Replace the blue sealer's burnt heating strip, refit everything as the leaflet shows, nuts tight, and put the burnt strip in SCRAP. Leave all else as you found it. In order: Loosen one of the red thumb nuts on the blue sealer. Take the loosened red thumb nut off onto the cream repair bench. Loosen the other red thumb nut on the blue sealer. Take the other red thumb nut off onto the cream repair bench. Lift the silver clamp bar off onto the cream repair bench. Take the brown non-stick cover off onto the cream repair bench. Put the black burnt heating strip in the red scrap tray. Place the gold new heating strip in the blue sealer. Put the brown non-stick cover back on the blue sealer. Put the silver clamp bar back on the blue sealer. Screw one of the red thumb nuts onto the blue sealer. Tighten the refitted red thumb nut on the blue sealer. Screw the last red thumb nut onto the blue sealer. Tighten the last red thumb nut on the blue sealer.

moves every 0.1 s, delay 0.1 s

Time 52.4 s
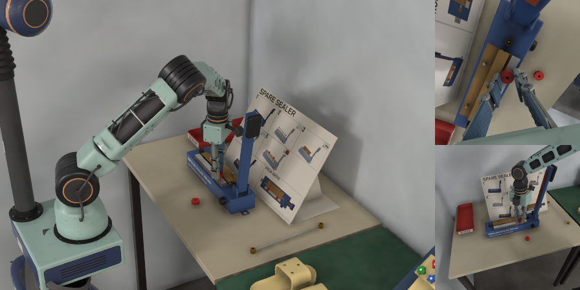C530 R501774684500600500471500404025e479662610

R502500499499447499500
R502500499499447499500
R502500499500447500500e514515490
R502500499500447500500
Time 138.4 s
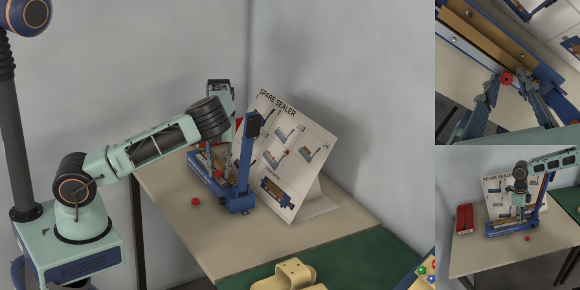C530 R502774684500600500598500479036e494683599

R500500500500500500463
hold
hold
hold
R502500500
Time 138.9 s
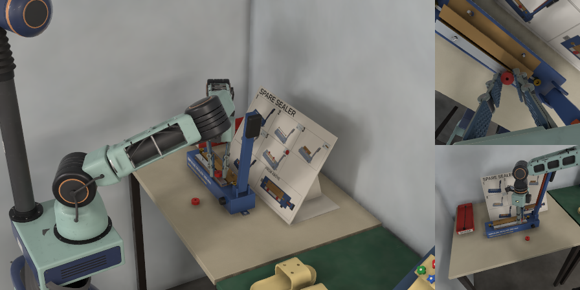C530 R502774684500600500598500480025e494683599

hold
R502500500500513500500
R502500500500535500500
R502500500500549500500e493487504
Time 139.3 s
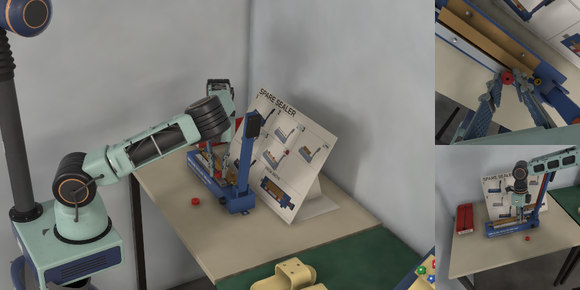C530 R502774684499600500596501472024e494682599

R502500500500553500500
R502500500500554500500
R501500500500554500500e491486505
R501500500500554500500
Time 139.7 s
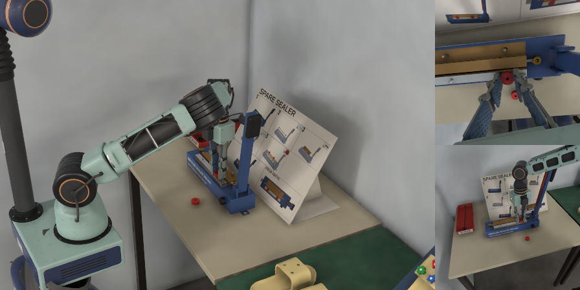C530 R502774684500600500558500418024e490676602

R501500500500554500500
R501500500501554500500e490485507
R501500500501554500500
R501500500500554500500
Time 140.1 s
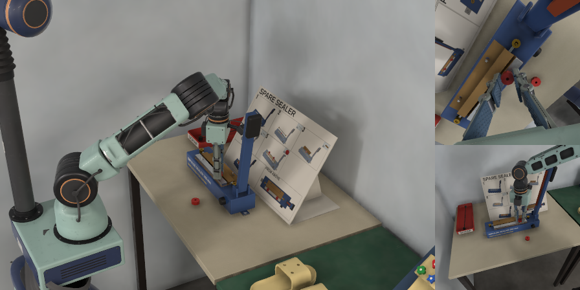C530 R502774684500600500470500405024e486670605

R501500500500553500500e488488509
R501500500500554500500
R501500501500554500500
R501500501500553500500
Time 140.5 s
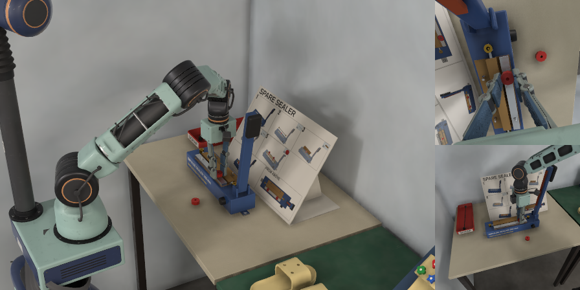C530 R502774684499600500410499457024e481664609

R501500501500553500500e488490509
R501500501501553500500
R501500501501554500500
R501500501500553500500
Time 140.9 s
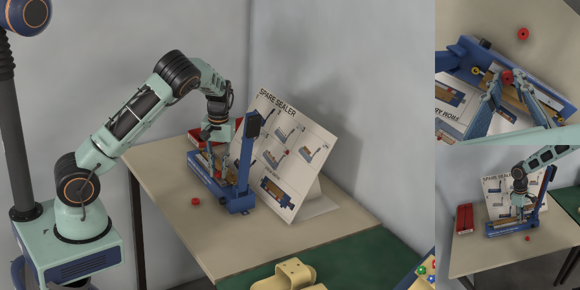C530 R502774684500600500407500537024e475659613

R501500501500553500500e488493509
R501500500501553500500
R501500500501553500500
R501500500500554500500
